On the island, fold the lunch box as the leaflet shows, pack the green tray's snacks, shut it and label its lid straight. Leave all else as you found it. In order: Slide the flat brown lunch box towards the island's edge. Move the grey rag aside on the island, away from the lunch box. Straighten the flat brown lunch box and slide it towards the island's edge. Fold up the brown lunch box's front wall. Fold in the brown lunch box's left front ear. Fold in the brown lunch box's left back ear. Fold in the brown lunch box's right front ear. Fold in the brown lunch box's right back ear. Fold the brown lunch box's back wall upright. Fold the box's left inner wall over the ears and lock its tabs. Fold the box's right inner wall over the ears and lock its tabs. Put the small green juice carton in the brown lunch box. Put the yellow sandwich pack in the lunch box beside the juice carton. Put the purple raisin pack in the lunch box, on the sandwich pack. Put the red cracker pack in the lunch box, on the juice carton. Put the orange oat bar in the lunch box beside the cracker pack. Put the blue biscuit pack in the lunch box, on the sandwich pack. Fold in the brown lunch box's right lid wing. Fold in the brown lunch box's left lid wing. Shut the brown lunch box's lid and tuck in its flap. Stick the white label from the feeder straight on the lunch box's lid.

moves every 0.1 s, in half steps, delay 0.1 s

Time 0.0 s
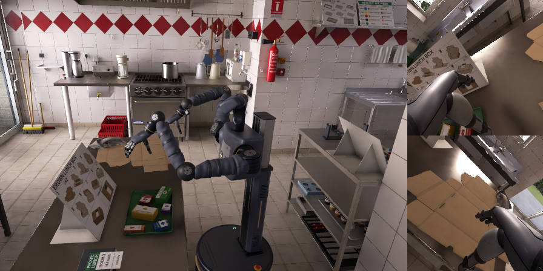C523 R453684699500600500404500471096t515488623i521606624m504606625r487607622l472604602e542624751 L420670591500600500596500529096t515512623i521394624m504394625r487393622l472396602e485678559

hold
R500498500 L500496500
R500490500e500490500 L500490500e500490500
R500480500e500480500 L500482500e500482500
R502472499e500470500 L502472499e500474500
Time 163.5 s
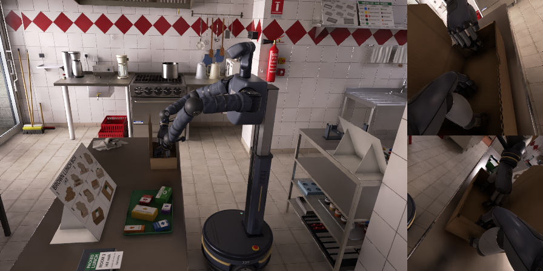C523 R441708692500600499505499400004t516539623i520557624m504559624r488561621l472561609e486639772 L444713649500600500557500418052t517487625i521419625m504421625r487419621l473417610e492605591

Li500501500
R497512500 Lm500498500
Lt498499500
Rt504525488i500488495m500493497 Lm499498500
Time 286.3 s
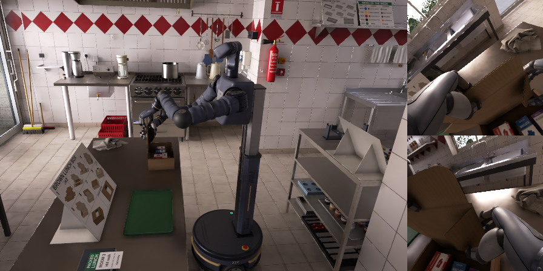C523 R418683679511556418401500487038t514521624i521572625m504576625r487571622l473573609e493662779 L420657654500600500599500512000t515461624i519449625m504449625r487450622l472451609e478618583

Rt501507499i500498500m500499500r500499500l500499500
R497500500t501498500i500502500m500498500r500503500l500503500
Ri500500501m500496500r500501500l500501500
R499500498t501500500i500499500m500501500r500497500l500497500
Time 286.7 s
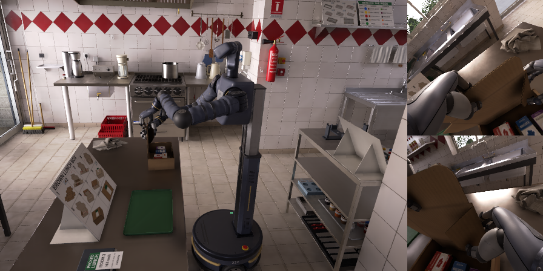C523 R418683679511556418401500487037t514521624i521572625m504573625r487572622l473574609e493662779 L420657654500600500599500512000t515461624i519449625m504449625r487450621l472451609e478618583

Rt501508499i500496499m500501500
Rm500501500
Rm500499500
Ri500499500
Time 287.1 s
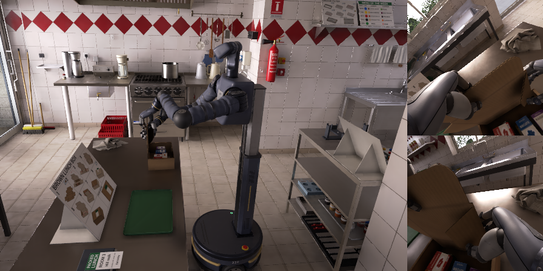C523 R418683679511556418401500487032t515524624i521568624m504574625r487568621l473570609e493662779 L420657654500600500599500512000t515461624i519449625m504449625r487450621l472451609e478618583

R498500501t501505500m500499500r500499500 Lt502470485m500504498l500502499
Ri500499500m500499500l500499500
Rt501506499i500499500m500499500r500499500
Ri500498500m500498500r500498500l500498500
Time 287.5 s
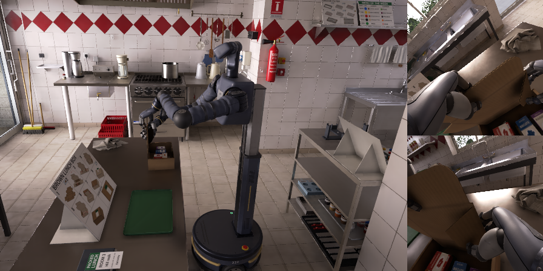C523 R418683679511556418401500487029t515526624i521567624m504573625r487567621l473569609e493662779 L420657654500600500599500512000t515461624i519449625m504449625r487450621l471451609e478618583

Rt501506499
hold
Ri500499500m500499500r500499500l500499500
Rt501505499i500499500m500499500l500498500
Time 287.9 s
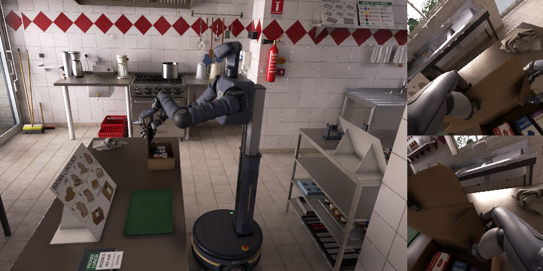C523 R418683679511556418401500487026t515528624i521565625m504571625r487566622l473568609e493662779 L420657654500600500599500512000t515461624i519449625m504449625r487450621l471451609e478618583

Rm500499500r500499500
Ri500499500m500499500
Rt500506499i500498500m500499500r500499500 Lm500503499l501502500
R497500500t501507499m500499500
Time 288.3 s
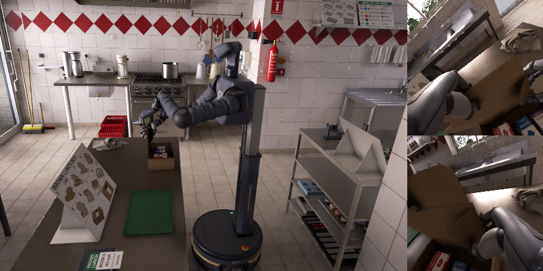C523 R418683679511556418401500487024t515528624i521564625m504570625r487565622l473566609e493662779 L420657654500600500599500512000t515461624i519449625m504449625r487450621l471451609e478618583

Rt501508498i500497499m500498499r500498500l499499500
R497502500t501509498i500496499m500497500r500498500l499498500
Rt501509498i500495499m500497500r500498500l500498500
R497500500t500509498i500495499m500498500r500498500
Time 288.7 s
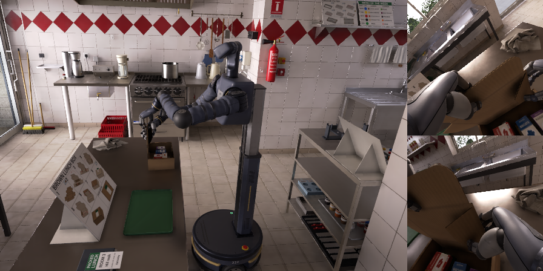C523 R418683679511556418401500487016t516533623i521562624m504567625r487564622l472565609e493662779 L420657654500600500599500512000t515461624i519449625m503449625r487450621l471451610e478618583

R496500501t500509498i500494499m500498500r500497500l500499500
Rt500509497i499493498m500497499r500496499l500498500
R497500500t501510497i499493498m500497499
Rt501510497i499492498m500497499r501496499l500498500
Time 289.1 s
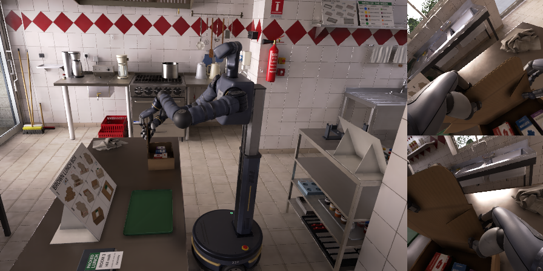C523 R417683679511556418401500487008t516538622i521559624m504564624r487561621l473563609e492662779 L420657654500600500599500512000t515461624i519449625m503449625r487450621l471451610e478618583

R500500503t501510497i500492498
R500500507t500509497i500491497m500497500r500496499l500498500
R501500509t500510496i500490496l500498500
R502500510t500511496i499488496m500497500r500495498l500498500
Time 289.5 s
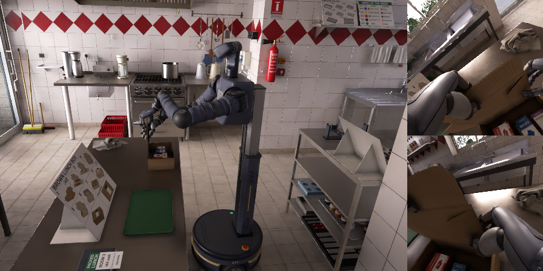C523 R417683679511556418401500487004t516541622i521558624m504561624r487560622l473560609e492662779 L420657654500600500599500512000t515461624i519449625m503449625r487450621l471451610e478618583

R502500513t500506498i500494498m500499500r501498499l500499500
R500500514t500499500i500501500m500501500r501500500l500501500
R500500517500502500500m500502500r500501500l500503500
R501500519t500498500i500501500m500503500r500502500l500503500
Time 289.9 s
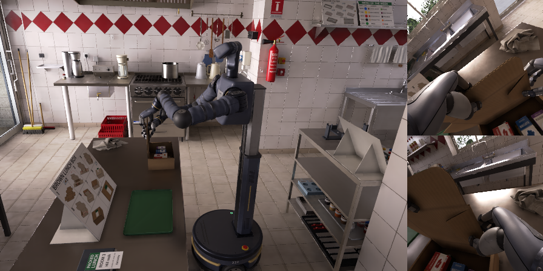C523 R417683681510556418401499487008t516538623i521560625m504561624r488561622l473561609e493661781 L420657655500600500599500512000t515461624i519449625m503449625r487450621l472451610e478618584

R503502518500502500500t500501500i500499500m500501500r500500499l500501500
R503502518t500501499i500500499m500501499r500501500l500502500
R500500524502506499500t500495500i500504499m500506500r500505499l500508500
R496500532502510499500t500491500i499505499m500507500r500507500l500508500
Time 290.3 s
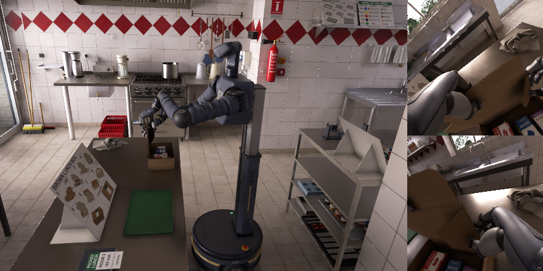C523 R417683686508556418401500490015t516535623i521564625m504566624r488564621l473565609e495660784 L420657655500600500599500512000t515461624i519449625m503449625r487450621l472451610e478618584

R491500533500512500500t500487501i499507500m500508501r500508500l500508500 Lt501470486i500516493m501502500l501502499
R485500528498514501500m500503501
R487502519500510500500t500495501m500500501
Ri501501501 Lt501470485i499513494m500503498
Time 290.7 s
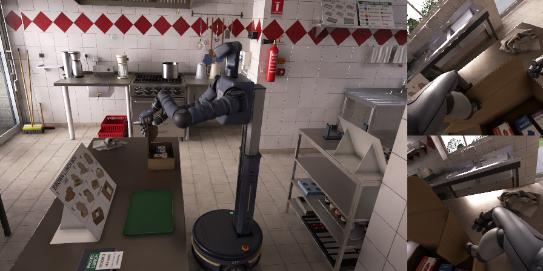C523 R415683692501556417400499498033t515523624i520571625m504572625r488572622l473573609e499660786 L420657654500600500599500512000t515461624i522449625m504449626r487450621l472451609e478618583

R497500502
Li498511495
Li496509496
hold
R498494501503500500500 L500504497498496501500t500484494i499505498m500501499r501503498l501501499
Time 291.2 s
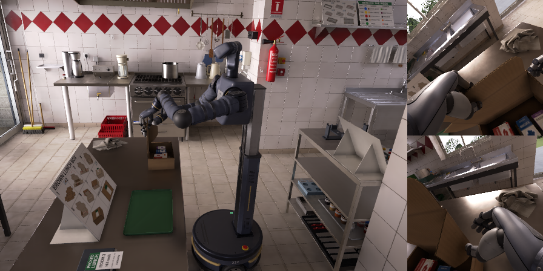C523 R415683692501556417400500498033t515523624i521571626m504571625r488572622l473573609e498660786 L420657654500600500599500512000t515461624i522449626m504448625r487450621l472451609e478618583

R497480507510498500500 L504500499498492501500t501501500i502501500m500501500r500501500l501500500
R497468510513498501500l500501500 L506496501500490503500t501502500i502499500m500499500r500499500l500499500
R496464512514496500500 L503496500t500503500i501498500m500497500r500498500l500498500
R498466511516496501500t500499500m500501500 L500496500500498500500t500499500i501499500m500499500r500499499l500499500
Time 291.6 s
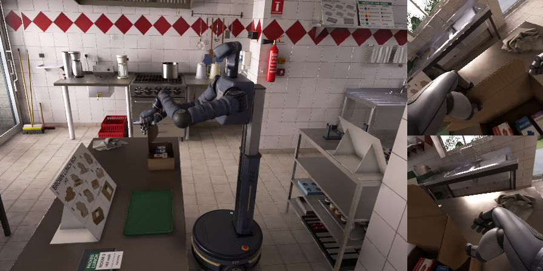C523 R414679694502562421400499497033t515523624i521571626m504571625r488572622l473574609e496657788 L420657655498600500599502516002t516464624i524448626m504448625r487448622l472449610e478618584

R499466506516496501500 L500494500t500501500i501498500m500498500r500498500l500498500
R500466500517496500500i500501500r500501500 L500492500t500507500i501488500m500491500r500489500l499488500
R499466498517496500500 L500490500t500509500i499487500m500489500r501491500l499485500
R499466498518496502500t500499500l500501500 L502478499t500506500i499492500m500493500r501491500l500489500
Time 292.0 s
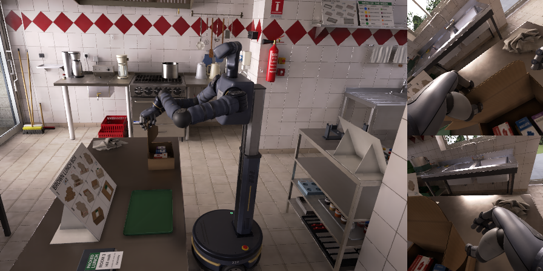C523 R414671695504571430400499494035t515522624i521572626m504572625r488572622l473574609e491653788 L420656655499600500599501517013t516469624i525440626m504441625r487441622l472442610e477617584

R499464496518494502500 L502462499t500505500i497494500m500493500r500492500l500491500
R501462492518494502500m500501500r500501500 L500452500t500505500i498494500m500493500r500491500l501492499
R502462489517496500500 L500450500
R501464487517496500500t500499500i500501500m500501500l499501500 L500450500t500505500i499495500m500495500r500494500l500494500e495468503
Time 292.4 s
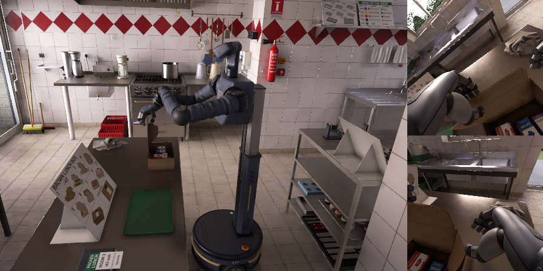C523 R414664695505580440400499491036t515521624i521572626m504573625r488573622l473575609e484649786 L420648655499600500599501517030t515476624i522431626m504431625r487431621l472429609e477613585

R501466484518496502500 L500450500i499496500m500496500l500496500e497468500
R503466481517498503500t500498501i500501500m500501500r500501500l500502500 L494456492504500499500t500505500i499496500m500495500r500496500l500496500
R504466478517498503500l500501500 L486466476511498502500i500497500
R503466473518498502500t500499500i500501500m500501500r500501500l500501500 L471480452521496502500i500497500m500497500r500497500l500497500
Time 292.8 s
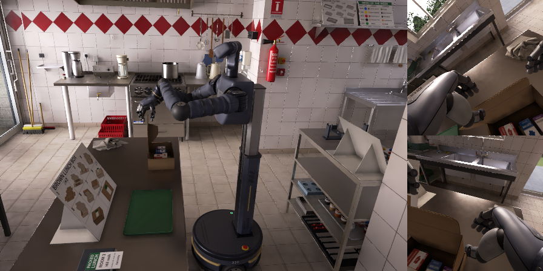C523 R414657692505587451401499489039t515520625i521573626m504574625r488574622l473576609e477645781 L419638654499600502599501517040t515481624i521426626m504425625r487425622l473423609e477609583

R503466469518498502500 L458500427530496501500
R505470465518498502500i500501500m500501500r500501500l500501500 L454520413536494502500t500502500r500498500
R506472464518498502500t500499500 L461536413538494505500m500499500l500499500
R505472465517498503500i500501500m500501500r500501500l500501500 L474550418537494508500t500502500i500499500m500499500r500499500l500499500
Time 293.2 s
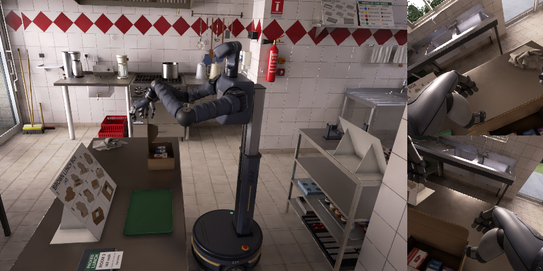C523 R415650685504593463401499487040t515519624i521574626m504575625r488575622l473577609e468641772 L411639639496597524598498521044t515483624i521423626m504423625r487423622l473421609e487617570

R506474464517498503500e462470456 L485564423537494511500m500499500r500499500l500499500e576552437
R506474464518498505500t500499500i500501500m500501500r500501500l500501500 L491574428537494511500t500502500i500498500m500498500r500498500l500498500
R507474461519498503500 L498582431537494511500
R507476458518498502500t500498500i499501500m500501500r500501500l500501500 L503586434537494511500i500498500
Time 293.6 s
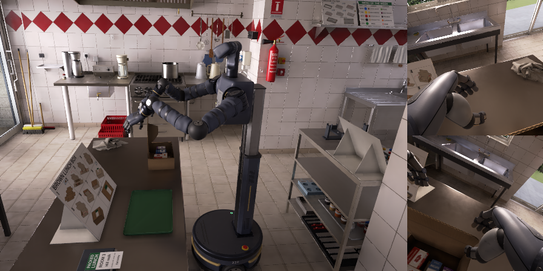C523 R416645678502597475401498486042t515518624i522575626m504576626r488576622l473578609e460635761 L407653624489586549597499524048t515485624i521422626m504421625r487421621l473419609e504628558

R506476457517500503500t500499500r500501500 L507584444537494511500t500501500r500499500l500499500
R507478458517500503500t500499500i500502500m500501500r500501500l500501500 L512580455535492512500t500501500m500499500r500499500
R507478458518498502500t500499500r500501500l500501500 L519576467535492512500
R507476458518498502500m500501500r500501500l500501500 L522568480530492511500
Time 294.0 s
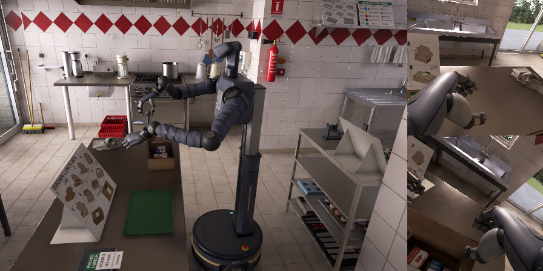C523 R418640669500599489401499485045t515517624i521577626m504577626r488577622l473579609e454628748 L409670613479569569596500529050t515486624i521421626m504420625r487420621l473418609e518638554

R507478458518498505500t500499500r500501500l500501500 L520554491524490510500e534524496
R504484468514498502500 L514536500517492507500
R502492486 L507518503
hold
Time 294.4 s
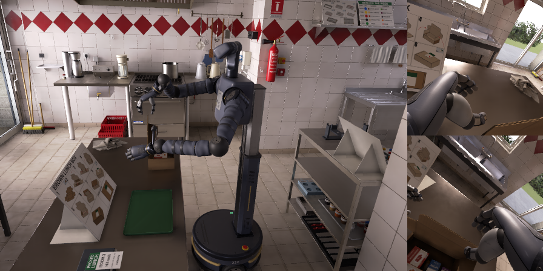C523 R419636662499600500401499483046t515516624i521577626m504577626r488578622l473580609e451623739 L412680611471555578594501534051t515486624i521420626m504420625r487420621l473418609e523641554

R500500503
hold
hold
hold
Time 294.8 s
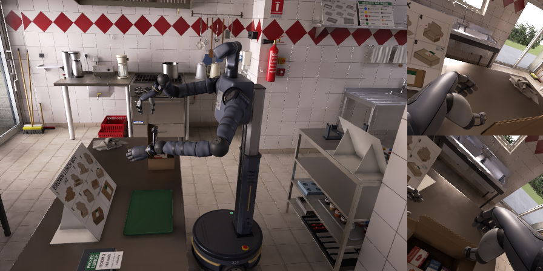C523 R419636662499600500401499483046t515516624i521577626m504577626r488578622l473580609e451623739 L412680612471556578594501534051t515486624i521420626m504420625r487420621l473418609e523641554

R502498499
hold
hold
R502500499
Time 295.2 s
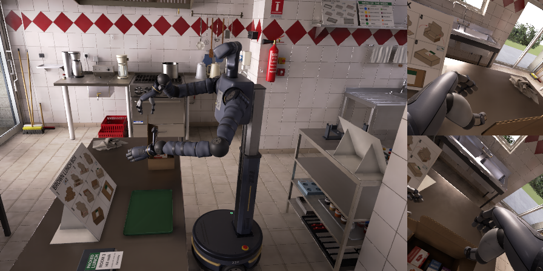C523 R419636662499600500401499483046t515516624i521577626m504577626r488578622l473580609e451623739 L412680612471556578594501534051t515486624i521420626m504420625r487420621l473418609e523641554

hold
R502504499t500501500i500498500m500499500r500498500l500498500
R503524500500500503500t500506499i500496499m500498499 L501500502
R504544502499500506500t500504500i500495500m500496500r500497500l500497500 L500502503
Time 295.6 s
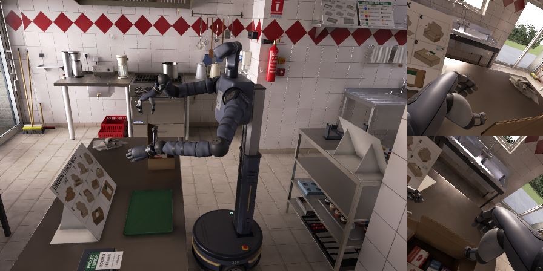C523 R419637662499600500401499483045t515517624i521576626m504577626r488577622l473579609e452624739 L412680611471556578594501534051t515486624i521420626m504420625r487420621l473418609e523641554

R504546502t501506499i500496499m500498499r500496500l500496500
R501538502t501514497i500492498m500496499r500495500l500495500 L500502503
R500534500t500500501i500499500m500499500r500496500e504510509 L500502503
R499532498t500506499i500496500m500497500r500495500l500495500e504510509
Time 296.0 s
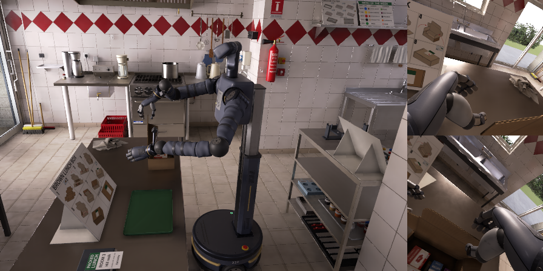C523 R420646662497600499401497483027t516528623i521569624m504573624r488572622l473574609e453629741 L412680612471556578594501534051t515486624i521420626m504420625r487420621l473418609e523642554

R500532500t499497501i500500501m500498501r500497500l500497500 L500502500498500501500
R498534501t500502501i500497501m500496501r500495500l500495500 L500502503
R498534501i500497500m500496500 L500502503
R498530501t500503501i500495500m500495500r500495500l500495500 L500502503501500502500
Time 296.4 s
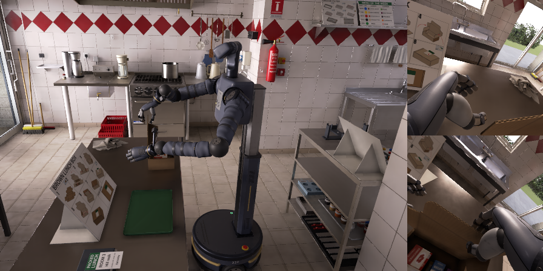C523 R419653662497600499401497483026t515527624i521567626m504569626r488567622l473569609e454633743 L412681613471556578594502534051t515486624i521420626m504420625r487420621l473418609e523642555

R500520500t500504500i500496500m500495500 L500504500
Rt500505500i500496500m500495500r500495500l500495500
Rt500505500i500496500m500495500 L501502502
R500500500t500506498i500497499m500498499r500495500l500495500 L500502503
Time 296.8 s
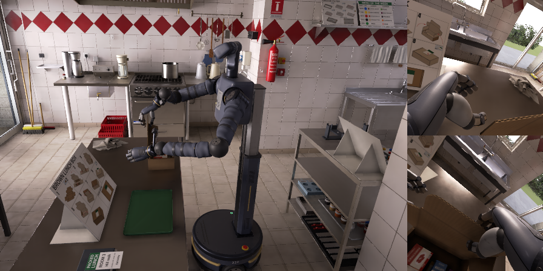C523 R419657662497600499401497483016t515532625i521562625m504563625r488561622l473563609e455634743 L412681613471555578594502534051t515486624i521420626m504420625r487420621l473418609e523643555

R500502500t501516494i499492497m500496498 L500502503
Rt500504500i500496500m500495500r500495500l500495500
Rt499498502i500499501m500497501r500495500l500495500 L498502501
R501502502t499491502i500505501m500497501r500497500l500495500 L500502503
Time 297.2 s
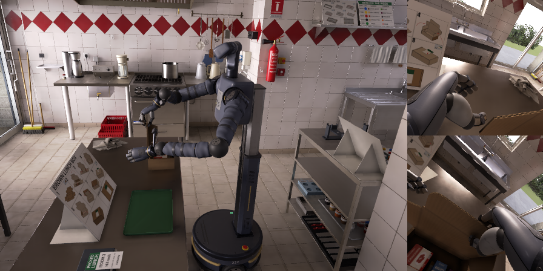C523 R419657662497600499401497483002t515540623i521557625m504558625r487556622l473558609e455634743 L412682613470555578594502534051t515486624i521420626m504420625r487420621l473418609e522643555

Rm500495500r500501500l500496500
L501502502498502501500
R502504499m500495500 L500502503
R502508499t501513497i500494499m500498499r500498499l500502500 L498502501501500502500
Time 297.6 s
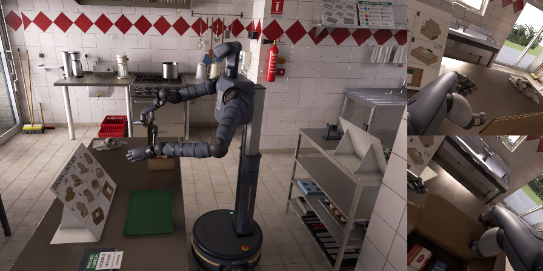C523 R419657662497600499401497483010t515533624i521561625m504553625r487556622l473553609e455634743 L412682613471556578594503533051t515486624i521420626m504420625r487420621l473418609e522643555

Rt503525491i500488496m501496497r500496498
R500502500t504532485i499484493m501494495r501495498
Rt504525487i499489495m501490494
R500500500t503525488m500488494l500498500
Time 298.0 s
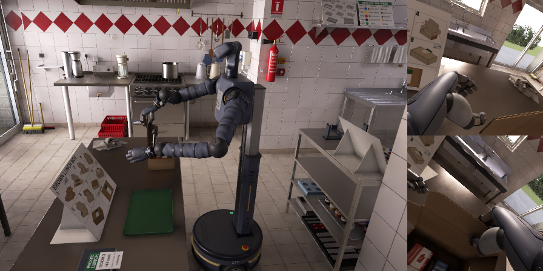C523 R419658662497600499401497483000t515542622i520554623m504554625r488554621l473555609e455635743 L411683614470555578594503533051t515486624i521420626m504420625r487420621l473418609e522643555

Ri500490496
Ri500489496r500496498
R500500503l500498499 L501500502
L501498502
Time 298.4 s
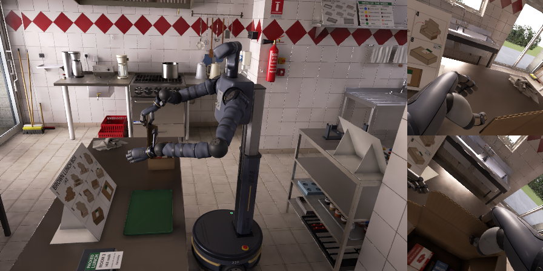C523 R419658662497600499402496483000t515541622i520554623m502553625r488554621l472554610e455635743 L412683614470555578594503533051t515486624i521420626m504420625r487420621l473418609e522643555

L501498502
hold
hold
L511500502
